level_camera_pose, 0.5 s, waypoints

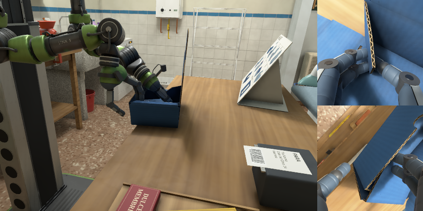R -88 284 719, 44 88 17, 65 -44 61, 64, tips 0 -41 145, 12 40 147, -12 41 146. L 49 321 873, 65 72 25, 33 3 -94, 0, tips 0 6 145, 12 -10 145, -12 -6 145. Base. Camera 1206, 1 37 93, 100 -3 0
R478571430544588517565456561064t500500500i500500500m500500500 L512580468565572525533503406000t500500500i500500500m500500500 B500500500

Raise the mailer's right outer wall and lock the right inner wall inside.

R485569425516598514520483597060t500502500i500499500m500495500 L512584469563573525533504406000t500477487i500520492m500517492
